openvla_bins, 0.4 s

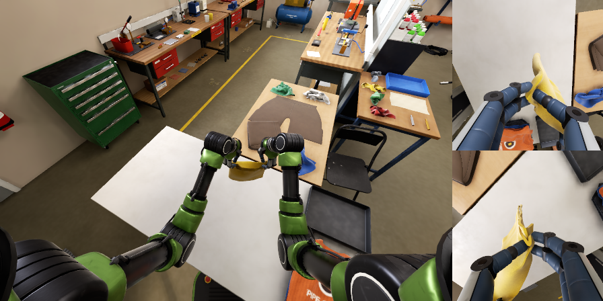R 180 59 818, -2 60 80, 48 71 -51, 3, tips 0 -7 140, 12 14 145, -12 11 145. L 29 60 801, 4 58 82, 65 -63 41, 0, tips 0 15 143, 12 -1 145, -12 2 144. Base. Head 0 52. Camera 1042, 0 -62 -79

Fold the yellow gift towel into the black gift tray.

129 128 128 128 128 128 0 128 128 128 128 128 128 128 128 128 129 128 128 128 128 128 0 128 128 128 128 128 128 128 128 128 109 67 79 128 128
